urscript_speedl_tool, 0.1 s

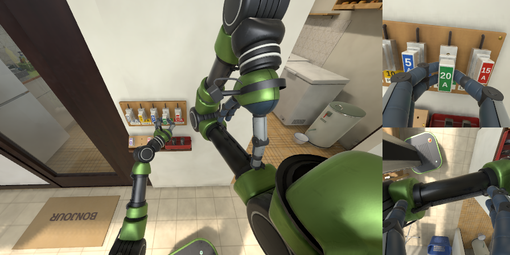R 111 218 212, -2 100 1, -23 -1 97, 126, tips 0 -75 146, 12 74 147, -12 74 147. L -146 449 556, -6 0 100, 100 0 6, 16, tips 0 16 144, 12 -16 146, -12 -16 146. Base. Camera 1530, 0 67 74, 100 0 0

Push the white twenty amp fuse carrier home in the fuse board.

speedl(in_tool([0.000, 0.000, 0.000, 0.00, 0.00, 0.00]), a=5) # right
rq_move(0) # right
set_thumb([0.000, 0.000, 0.000]) # right
set_index([0.000, 0.000, 0.000]) # right
set_middle([0.000, 0.000, 0.000]) # right
speedl(in_tool([0.000, 0.000, 0.000, 0.00, 0.00, 0.00]), a=5) # left
rq_move(253) # left
set_thumb([0.000, 0.000, 0.000]) # left
set_index([0.000, 0.000, 0.000]) # left
set_middle([0.000, 0.000, 0.000]) # left
set_base([0.000, 0.000, 0.00])
